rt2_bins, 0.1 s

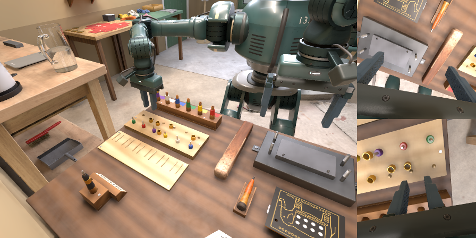R 371 -388 69, -1 0 -100, -21 -98 0, 28. L 479 42 200, 0 0 -100, 0 -100 0, 110. Base. Camera 870 -54 455, -72 -32 -61, -37 93 -5

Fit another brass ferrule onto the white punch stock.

0 132 130 125 128 128 128 191 128 128 128 128 128 128 0 128 128 128
